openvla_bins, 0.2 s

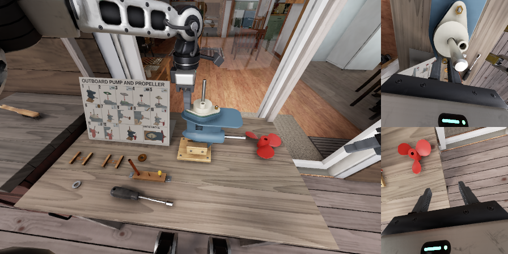R 465 59 335, 3 43 90, 100 6 -6, 66. L -9 -79 426, 0 71 71, -9 71 -70, 16. Base. Head 5 45. Camera 510, 0 -71 -71

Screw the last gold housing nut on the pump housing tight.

128 128 128 128 128 128 153 129 129 127 127 70 71 38 128 128 128 128 128
